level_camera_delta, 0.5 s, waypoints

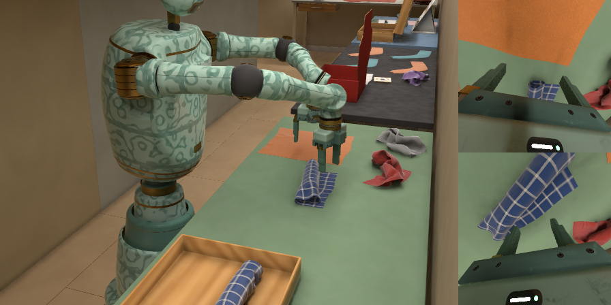R 302 628 1448, 5 100 2, 70 -5 72, 62. L 285 629 1655, 0 100 0, 93 0 -37, 110. Base. Camera 1512, 0 38 93, 100 0 0

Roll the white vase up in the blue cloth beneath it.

R487496504506552492503 L500500500 B500500500
